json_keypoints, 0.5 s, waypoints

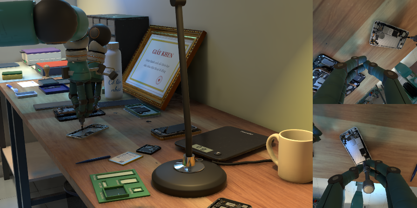R 499 -101 75, 0 0 -100, 17 -98 0, 5, tips 0 -11 145, 12 11 147, -12 11 146. L 555 29 48, -29 -12 -95, -70 -65 29, 0, tips 0 4 145, 12 -4 146, -12 -5 146. Base. Camera 172 -1256 391, 43 87 -25, 90 -45 -2
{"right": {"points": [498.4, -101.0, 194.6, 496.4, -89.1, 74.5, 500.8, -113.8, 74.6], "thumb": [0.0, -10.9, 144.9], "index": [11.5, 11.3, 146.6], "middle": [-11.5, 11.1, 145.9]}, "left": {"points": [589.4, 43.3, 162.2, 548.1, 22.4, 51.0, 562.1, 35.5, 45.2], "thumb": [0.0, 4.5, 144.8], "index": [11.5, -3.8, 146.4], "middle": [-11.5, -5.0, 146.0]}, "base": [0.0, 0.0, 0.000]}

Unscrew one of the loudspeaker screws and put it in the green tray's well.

{"right": {"points": [500.5, -101.0, 185.4, 499.3, -91.5, 65.3, 502.1, -111.3, 65.4], "thumb": [0.0, 3.3, 137.8], "index": [11.5, 0.0, 141.5], "middle": [-11.5, -1.2, 139.7]}, "left": {"points": [589.4, 43.4, 162.7, 548.1, 22.5, 51.5, 562.1, 35.5, 45.7], "thumb": [0.0, 2.2, 143.8], "index": [11.5, -1.4, 145.3], "middle": [-11.5, -4.0, 145.7]}, "base": [0.2, 0.0, 0.000]}
